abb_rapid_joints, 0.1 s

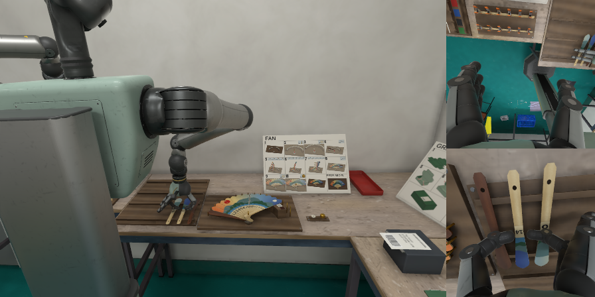R joints 76 26 -110 106 -66 -19 78, 408 -91 16, 0 3 -100, -1 100 3, 18, tips 0 -19 129, 23 100 132, 0 17 130, -23 102 129. L joints 161 55 -143 119 -84 36 -132, 418 360 415, -1 0 -100, 0 -100 0, 126, tips 0 76 145, 23 -74 147, 0 -74 147, -23 -74 147. Torso joints 820. Base. Camera -510 -392 632, 94 11 -33, 10 -99 -5
T_ROB_R: MoveAbsJ [76.3,25.7,-110.4,106.2,-66.0,-19.1,77.9], vmax, fine, tool0;
T_ROB_R: g_MoveTo 18.3;
T_ROB_R: Set_thumb [0.0,-18.9,128.6];
T_ROB_R: Set_index [23.0,99.8,131.7];
T_ROB_R: Set_middle [0.0,17.1,130.4];
T_ROB_R: Set_ring [-23.0,102.1,129.3];
T_ROB_L: MoveAbsJ [161.1,54.7,-143.1,119.0,-84.0,35.6,-132.0], vmax, fine, tool0;
T_ROB_L: g_MoveTo 126.1;
T_ROB_L: Set_thumb [0.0,75.7,144.9];
T_ROB_L: Set_index [23.0,-74.1,146.5];
T_ROB_L: Set_middle [0.0,-74.1,146.5];
T_ROB_L: Set_ring [-23.0,-74.1,146.5];
Set_torso [819.9];
Set_base [0.0,0.0,0.0];

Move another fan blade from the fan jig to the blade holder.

T_ROB_R: MoveAbsJ [79.5,27.4,-108.1,110.7,-70.0,-16.9,81.6], vmax, fine, tool0;
T_ROB_R: g_MoveTo 18.6;
T_ROB_R: Set_thumb [0.0,-18.8,128.6];
T_ROB_R: Set_index [23.0,103.9,127.7];
T_ROB_R: Set_middle [0.0,17.2,130.3];
T_ROB_R: Set_ring [-23.0,102.2,129.2];
T_ROB_L: MoveAbsJ [161.1,54.7,-143.0,119.0,-84.0,35.6,-132.0], vmax, fine, tool0;
Set_base [0.1,0.0,0.0];
